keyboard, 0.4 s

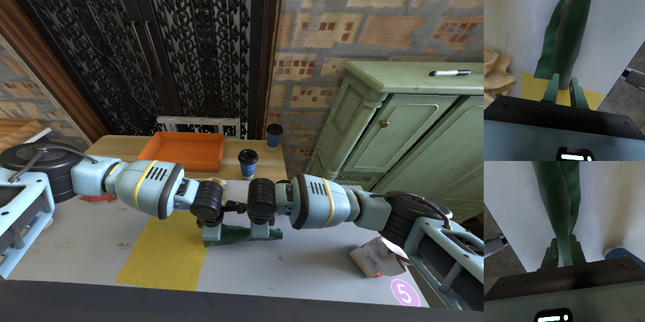R 49 547 214, 0 100 0, 1 0 100, 21. L -81 549 209, 1 100 0, -1 0 -100, 22. Base. Head 3 45. Camera 628, 0 71 71, 100 0 0

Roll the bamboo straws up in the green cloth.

R> d17 r2 s33 L> d17 r2 s33
